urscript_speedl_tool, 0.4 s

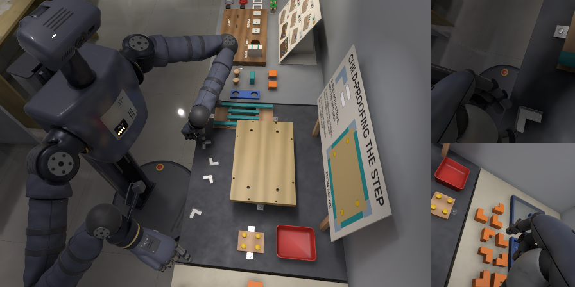R -179 767 149, 0 100 0, 92 0 -38, 72, tips 15 -12 123, 15 105 124, 7 44 74, -10 40 66, -21 39 60. L -135 980 637, 19 96 -20, 68 -27 -68, 25, tips 15 -26 124, 23 -67 125, 7 -67 125, -10 -40 66, -21 -39 60. Base. Camera 1035, -6 85 53, 100 7 0

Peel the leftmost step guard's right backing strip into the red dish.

speedl(in_tool([0.000, 0.000, 0.000, 0.00, 0.00, 0.00]), a=5) # right
rq_move(65) # right
set_thumb([0.000, 0.000, 0.000]) # right
set_index([0.000, 0.000, 0.000]) # right
set_middle([0.000, 0.000, 0.000]) # right
set_ring([0.000, 0.000, 0.000]) # right
set_little([0.000, 0.000, 0.000]) # right
speedl(in_tool([0.017, -0.009, 0.027, 0.00, 0.00, 0.00]), a=5) # left
rq_move(187) # left
set_thumb([0.000, 0.000, 0.000]) # left
set_index([0.000, 0.000, 0.000]) # left
set_middle([0.000, 0.000, 0.000]) # left
set_ring([0.000, 0.000, 0.000]) # left
set_little([0.000, 0.000, 0.000]) # left
set_base([0.000, 0.000, 0.000])
